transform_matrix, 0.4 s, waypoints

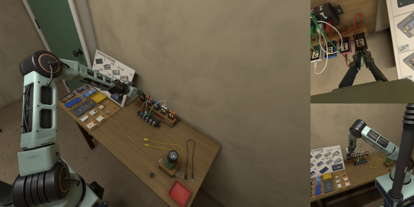R 694 211 140, 75 -1 -67, 1 100 -1, 11. Base. Camera 111 -299 867, 57 37 -73, 60 -79 7
matrix: -0.665 0.009 0.746 0.694 -0.003 1.000 -0.014 0.211 -0.747 -0.011 -0.665 0.140; gripper: 0.011
base: 0.000 0.000 0.000

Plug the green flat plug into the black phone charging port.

matrix: -0.668 0.008 0.744 0.690 -0.005 1.000 -0.015 0.211 -0.744 -0.014 -0.668 0.124; gripper: 0.000
